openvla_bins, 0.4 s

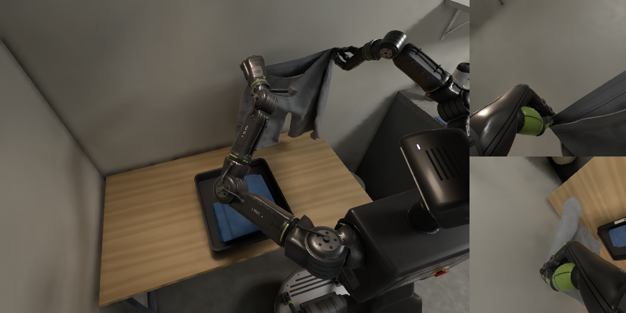R 411 -416 975, -51 -65 57, 3 64 76, 0, tips 14 46 123, 22 51 126, 4 51 127, -12 47 122, -27 48 109. L 71 -331 924, -12 -32 94, 13 93 33, 0, tips 12 -43 123, 21 -48 125, 4 -51 127, -12 -47 122, -27 -49 109. Base. Camera 1029, -4 -66 -75

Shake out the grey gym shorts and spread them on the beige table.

128 128 128 128 128 128 0 128 128 128 128 128 128 128 128 128 128 128 128 128 128 128 128 128 128 128 128 128 0 128 128 128 128 128 128 128 128 128 128 128 128 128 128 128 128 128 128
